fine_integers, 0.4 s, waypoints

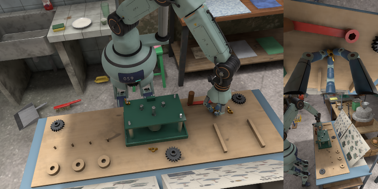R 404 357 26, 1 1 -100, 38 92 1, 13, tips 0 -14 146, 14 7 146, -12 6 146. Base. Camera 954 19 795, -68 2 -74, 11 99 -8
40366,35717,2644,6154,30749,146,1279,0,-1395,14612,1387,723,14633,-1206,628,14643,0,0,0

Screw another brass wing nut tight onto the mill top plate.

40339,35407,3443,6160,30766,105,32,0,-660,14269,225,111,14030,-67,42,14042,-5,-10,0
